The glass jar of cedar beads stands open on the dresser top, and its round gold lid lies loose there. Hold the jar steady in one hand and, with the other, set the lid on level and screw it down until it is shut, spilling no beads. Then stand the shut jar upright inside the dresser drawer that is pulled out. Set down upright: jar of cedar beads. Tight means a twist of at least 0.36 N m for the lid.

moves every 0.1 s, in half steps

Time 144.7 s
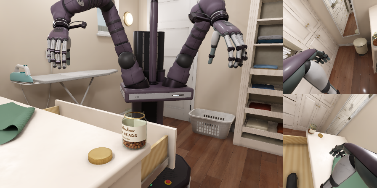C512 R422516447500600500520500402114t515476637i521609641m504609641r487610636l472611618e447434553 L569512421500600500480500598114t515524637i521391641m504391641r487390636l472389618e596444536

R501498503 L501498503
hold
Ri501500500r500488501l500497502
Ri502500500m501500500r501451491l498472508
Ri502500500m502500500r502430464l501433494
Rm502500500r503443438l505426459
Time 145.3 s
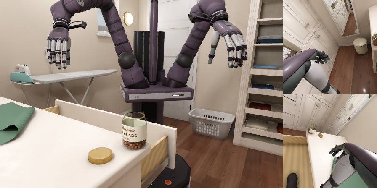C512 R422516447500600500520500402114t515475637i523609641m505609641r489557623l471574626e447434553 L569512421500600500480500598114t515524637i521391641m504391641r487390636l472389618e596444536

Ri501500500r502474453l506458441
Rl504490458
Rr501499492l502501484
Rt500501500i500499500m500499500r500501494l501501493 Lt500499500i500501500m500501500r500501500l500501500
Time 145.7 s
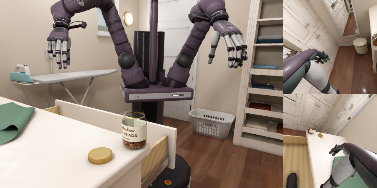C512 R422516447500600500520500402114t515475637i524609641m506609641r491531575l477530567e447434553 L569512421500600500480500598114t515524637i521391641m504391641r487390636l472389618e596444536

R504498500t500511502i500488500m500488500r500501495 L501500503499500502500t500490502i500511500m500511500r500511500l501509503
R507500494t500514502 L497500501498500504500t500486504i500509501m500507500r500507500l500504502
R517502479500496500500t500514502i500489500m500488500 L489506495495498511500t500494501i500503500l500506501
R530508458500494500500t500505502i500499500m500499500 L479512487494498519500t500492501i500503500m500502500r500503500l500503500
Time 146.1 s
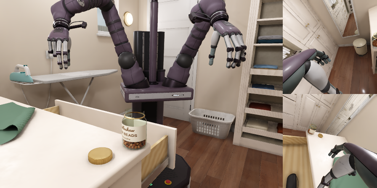C512 R423517446500600500520500402094t515488639i524597641m506597641r491532570l478532562e447435552 L568512421498600499480500598099t515513640i521399641m504398641r487398636l472396621e596444536

R547512433500492500500t500515504i499493500m500493499r500500497l500500498 L464524477491496533500t500480502i500510500m500506500r500503500
R560518412500490500500t500501498i500496500m500496500r501500500l500500501 L450534469485494546500t500497501i500501500m500502500
R570520399497486501500t500503501i500492500m500492500r500500499l500500499 L440542462482492555500t500509498i500498499m500501500
R571522395497486501500t501521500i499484499m500484498r500501497l500501497 L433546457479492561500m500499500
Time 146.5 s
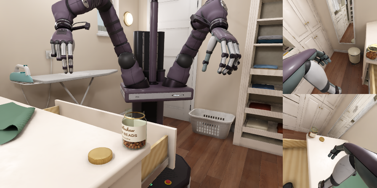C512 R431519433500600501525501403081t515496641i523591641m506592640r492532569l478532562e445437539 L560517416477597493477502597086t515504642i521404641m504402641r488400636l472398621e597446533

R563518409497488501500t500501499i500498500m500498500r500500501l500500501 L437540463482494555500i500499500
R547512433500492500500t500509498i500497500m500497500r500500499l500500499 L452532474486494544500
R535508452498494499500t499483496i501511500m500510501r500499503l500500503 L464524483489496532500t500501500
R529506460498494499500t500488498 L469520487491496527500
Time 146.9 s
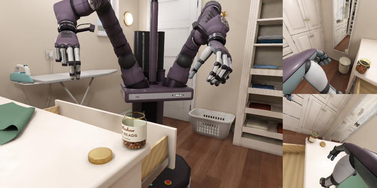C512 R441523417500600501532501405067t515504641i523585641m506585640r491532568l478532561e445442527 L548524408448583481472504596098t515514639i521401641m504402641r488400636l472398621e593447529

R529506460l500500502 L470520488492498525500
R536510450500494500500m500502500 L465522481491496531500
R551514428499492502500 L450532469486494544500
R564518407499488502500 L435544458482492555500
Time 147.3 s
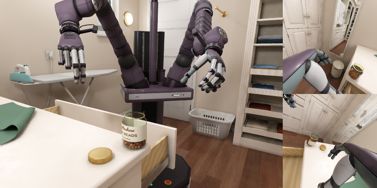C512 R448525407500600501536500407085t515492640i524592640m506592640r491532570l478532563e447446518 L540528404432570476469503595098t515515639i521401641m504402640r488400636l472398621e579448525

R571522397497486501500 L427552452477492560500
R571522395498486499500 L424560454479490561500
R573520396498486499500 L420566454479490561500
R571522395498488499500 L422574459482492555500
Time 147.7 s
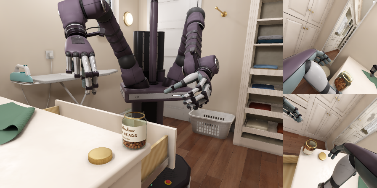C512 R460529387500600501544501410085t515492640i524592640m506592640r491532570l478532563e452457500 L524536395414537466464502593098t515515639i521401641m504402640r487401636l472398621e567461510

R570526399498488499500 L428578464485494546500
R560536412498490499500 L442568472491494533500e463600444
R544550430497492501500 L460552481494496519500
R528564447 L475530492495498511500
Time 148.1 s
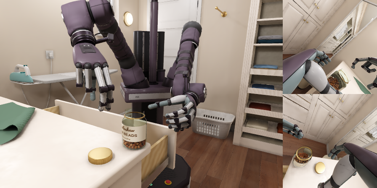C512 R471536370500600501550500414085t515492640i524592640m506592640r491532570l478532563e460475483 L513548388409514461461500592098t515515639i521401641m504402640r487401636l472398621e561479500

R513576462 L490514498
R506576474
R501566483
R500546489
